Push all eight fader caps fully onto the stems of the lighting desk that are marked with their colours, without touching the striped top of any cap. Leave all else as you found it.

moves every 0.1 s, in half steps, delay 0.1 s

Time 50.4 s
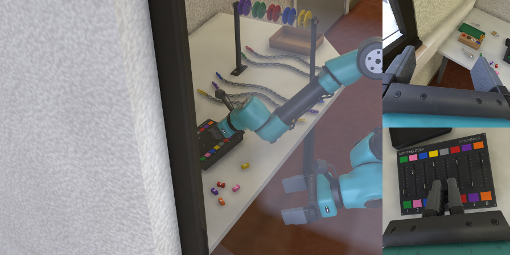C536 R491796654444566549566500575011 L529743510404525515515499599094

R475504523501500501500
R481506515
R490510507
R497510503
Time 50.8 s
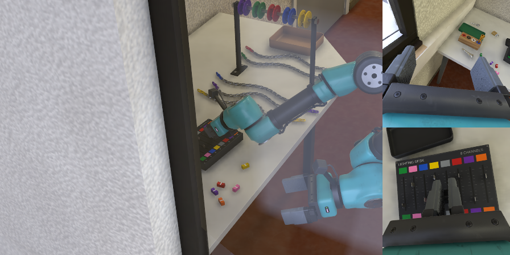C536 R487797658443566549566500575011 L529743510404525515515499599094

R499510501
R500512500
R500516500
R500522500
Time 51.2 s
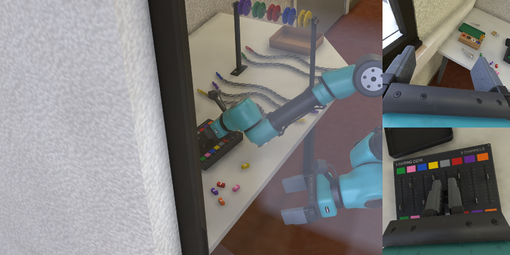C536 R487799658443565550566500575011 L529743510404525515515499599094

R500524500
R501518499
R501508499
hold
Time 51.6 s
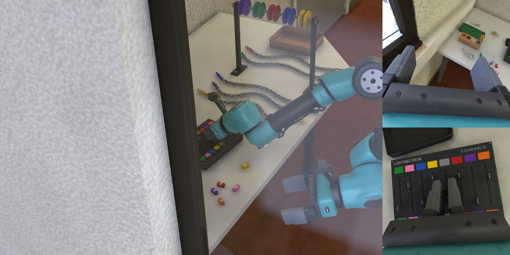C536 R487800658443566550566500575011 L529743510404525515515499599094

hold
R513504491
R525502480
R526502479
R522502480
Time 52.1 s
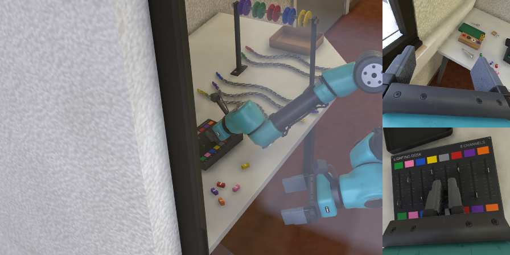C536 R490800655443565550566500575011 L529743510404525515515499599094

R525504477499498499500
R533504470
R535504468497498497500
R535504468
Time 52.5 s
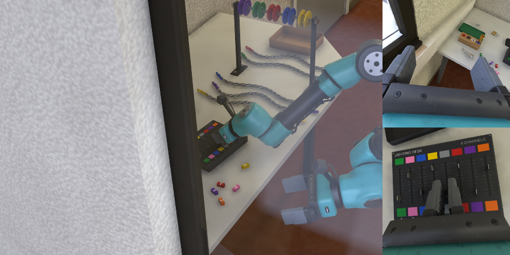C536 R495800651442565550565500576011 L529743510404525515515499599094

R533502470
R525502474
R516502482
hold
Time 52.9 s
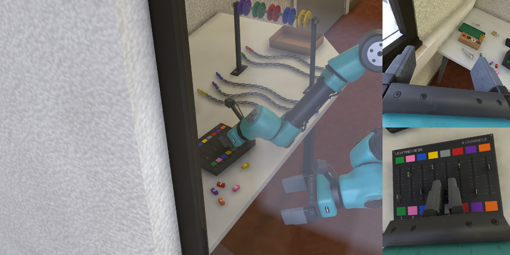C536 R500800647442565550565500576011 L529743510404525515515499599094

R505502493
hold
hold
R496502501
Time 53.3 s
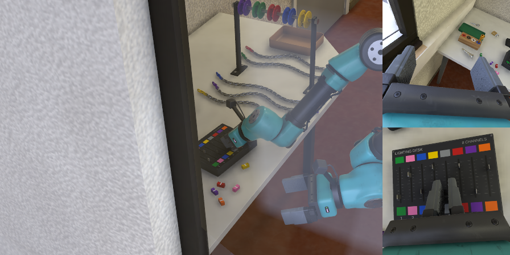C536 R500800646442565549565500576011 L529743510404525515515499599094

R488502508
R484502512
R484502512
R490502507
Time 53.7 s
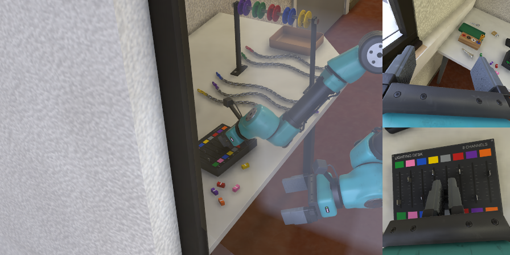C536 R497800649443566549565500576011 L529743510404525515515499599094

hold
hold
R500500500500500500500
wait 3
R500500500500500500510
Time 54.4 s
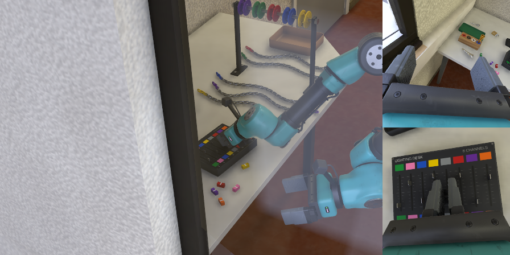C536 R497800649443566549565500576011 L529743510404525515515499599094

R500500500500500500506
hold
hold
hold
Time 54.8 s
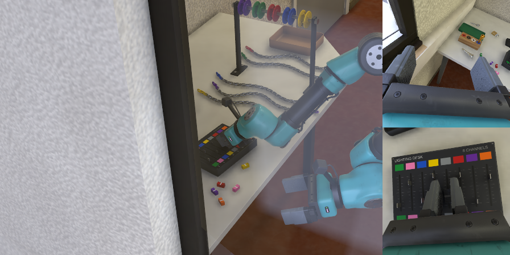C536 R497800649443566549565500576017 L529743510404525515515499599094

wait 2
R499474499500498503500
R497452494500496503513
R493454466500492503500
R489474434500488500500
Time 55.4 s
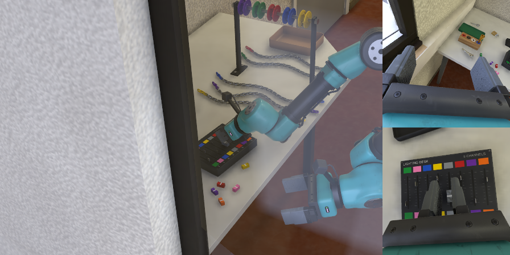C536 R496793646440565547563501578028 L529743510404525515515499599094

R486494413500486500500
R483510402500484500500
R482520397500484500500
R483522402500484500500
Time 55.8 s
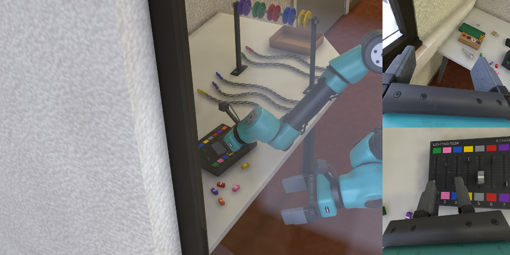C536 R493794626435565540554501584030 L529743510404525515515499599094

R486530410500486497500
R489532426500488497500
R493532447500492500500
R494524473500496500500
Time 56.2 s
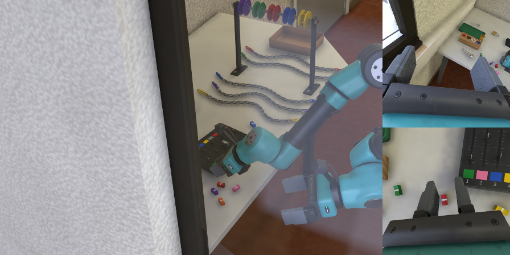C536 R490801609433565535546500589030 L529743510404525515515499599094

R498514489
hold
hold
hold
R500512500500500500492
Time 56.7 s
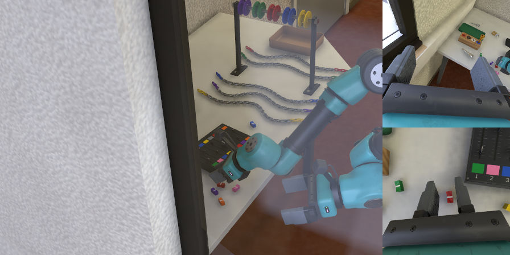C536 R490802608433566534545500589030 L529743510404525515515499599094

R503524500
R503528500
R500522500
R500516500
